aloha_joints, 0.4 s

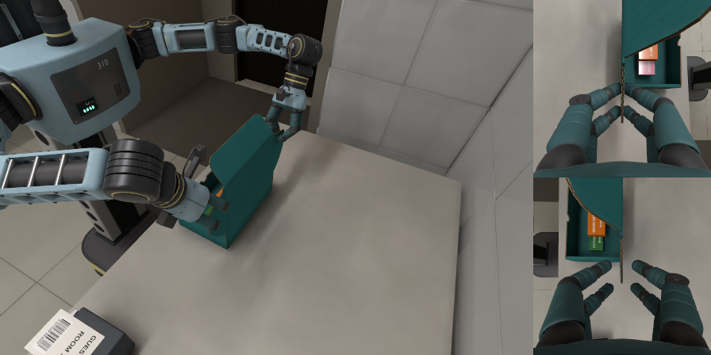R joints 102 34 -89 57 -61 87 -156, 605 -165 214, 5 48 -88, 100 1 6, 25, tips 19 -21 131, 19 21 131, -19 20 131, -19 -20 131. L joints 97 31 -85 55 -65 88 -154, 606 151 184, 0 -47 -88, -100 0 0, 0, tips 19 7 130, 19 -6 130, -19 -7 130, -19 7 131. Torso joints 583. Base. Camera 864 -431 684, -31 62 -72, 88 48 4
[1.698, 0.538, -1.486, 0.961, -1.127, 1.538, -2.680, 0.00, 0.019, 0.007, 0.130, 0.019, -0.006, 0.130, -0.019, -0.007, 0.130, -0.019, 0.007, 0.131, 1.786, 0.592, -1.553, 0.999, -1.062, 1.520, -2.717, 0.23, 0.019, -0.021, 0.131, 0.019, 0.021, 0.131, -0.019, 0.020, 0.131, -0.019, -0.020, 0.131, 0.583, 0.000, 0.000, 0.000]

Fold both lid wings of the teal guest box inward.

[1.698, 0.538, -1.486, 0.959, -1.127, 1.539, -2.681, 0.00, 0.019, -0.007, 0.123, 0.019, 0.016, 0.117, -0.019, 0.015, 0.118, -0.019, -0.016, 0.117, 1.785, 0.586, -1.557, 0.997, -1.071, 1.516, -2.708, 0.22, 0.019, -0.021, 0.132, 0.019, 0.021, 0.131, -0.019, 0.021, 0.131, -0.019, -0.021, 0.131, 0.583, 0.000, 0.000, 0.000]
